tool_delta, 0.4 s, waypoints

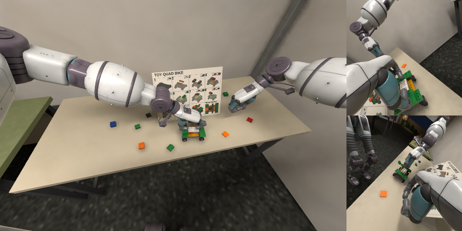R 347 483 431, 0 100 1, -99 0 -16, 0, tips 23 49 132, 30 67 135, 9 55 79. L 100 529 341, 17 99 2, -99 17 -3, 21, tips 24 -30 131, 25 -88 135, 9 -55 93. Base. Head 6 51. Camera 611, 0 77 63, 100 0 0

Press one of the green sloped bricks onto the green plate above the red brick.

R499500501500500500500t502512495i501489494m500499502 L499502504501501501513t502513507i500500500m500500499 B500500500 E498500
